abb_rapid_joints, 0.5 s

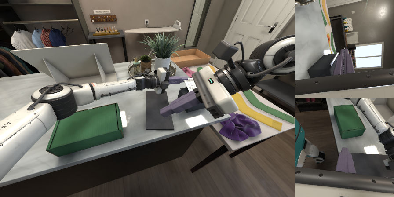R joints 128 59 -118 129 -49 43 -32, 352 -55 173, 5 70 -71, 100 -8 0, 0. L joints 78 8 -97 59 11 21 -20, 621 -203 116, 30 -95 -12, 3 -11 99, 0. Torso joints 380. Base. Head 0 45. Camera 152 0 432, 71 0 -70, 0 -100 0
T_ROB_R: MoveAbsJ [128.4,59.0,-117.6,129.4,-49.4,42.5,-31.8], vmax, fine, tool0;
T_ROB_R: g_MoveTo 0.0;
T_ROB_L: MoveAbsJ [78.1,7.5,-96.9,58.9,10.7,20.7,-20.4], vmax, fine, tool0;
T_ROB_L: g_MoveTo 0.2;
Set_torso [380.2];
Set_base [0.0,0.0,0.0];
Set_head [0.1,44.6];

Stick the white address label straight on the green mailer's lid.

T_ROB_R: g_MoveTo 0.3;
T_ROB_L: MoveAbsJ [80.6,8.8,-93.2,61.0,11.2,20.8,-19.2], vmax, fine, tool0;
